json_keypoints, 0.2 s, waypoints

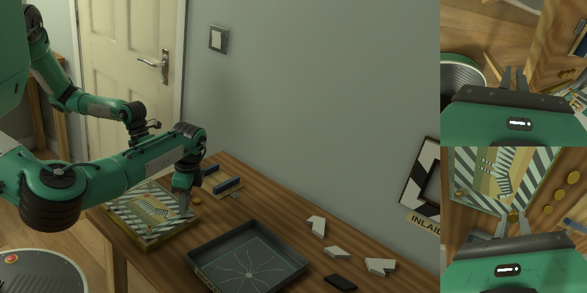R 630 -50 861, 1 0 -100, 12 99 0, 24. L 483 215 779, 38 -33 -86, 65 -57 51, 13. Base. Camera 713 -883 1529, 0 87 -49, 99 6 10
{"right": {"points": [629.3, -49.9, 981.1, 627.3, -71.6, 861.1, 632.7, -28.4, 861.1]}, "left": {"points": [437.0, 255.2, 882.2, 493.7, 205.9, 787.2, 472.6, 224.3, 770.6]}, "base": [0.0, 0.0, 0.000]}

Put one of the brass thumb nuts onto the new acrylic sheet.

{"right": {"points": [629.5, -50.0, 979.2, 624.2, -57.3, 859.1, 636.1, -40.7, 859.3]}, "left": {"points": [437.3, 255.5, 881.9, 494.0, 206.2, 786.9, 472.9, 224.6, 770.3]}, "base": [0.1, 0.0, 0.000]}
